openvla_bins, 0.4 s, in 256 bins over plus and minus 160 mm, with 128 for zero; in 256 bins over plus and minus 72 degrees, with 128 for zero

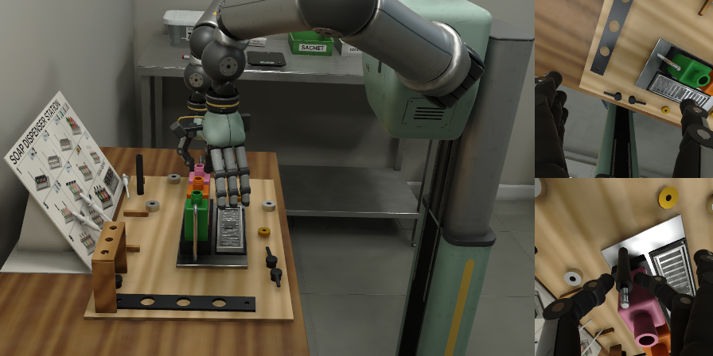R -165 -25 1514, -4 91 42, 96 16 -25, 21, tips 0 -20 144, 23 82 144, 0 19 146, -23 91 139. L -89 7 1161, -6 90 43, -38 -42 82, 126, tips 0 76 145, 23 -75 146, 0 -73 147, -23 -75 146. Base. Camera 764, 6 -90 -43

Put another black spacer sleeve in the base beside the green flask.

128 123 125 128 128 128 52 128 128 128 128 138 120 128 128 128 128 133 124 125 135 129 128 130 129 243 128 123 128 128 134 128 128 134 128 128 134 128 128 128 128
